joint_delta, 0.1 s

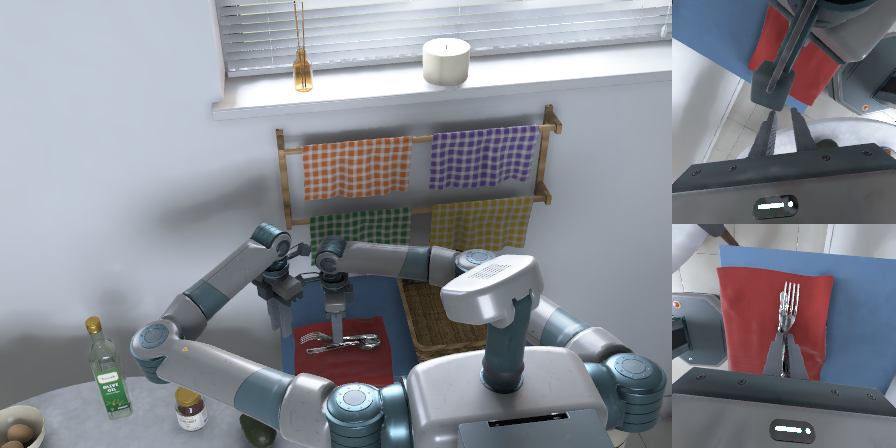R joints 84 -18 -88 54 83 -90 -14, 607 233 41, -1 0 -100, 100 -8 0, 6. L joints 84 60 -75 109 90 -100 -2, 560 370 132, 0 0 -100, -77 -64 0, 26. Torso joints 616. Base. Camera -752 311 1364, 81 -5 -58, -10 -99 -5

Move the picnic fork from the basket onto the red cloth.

R496501498501497503500494 B500500500
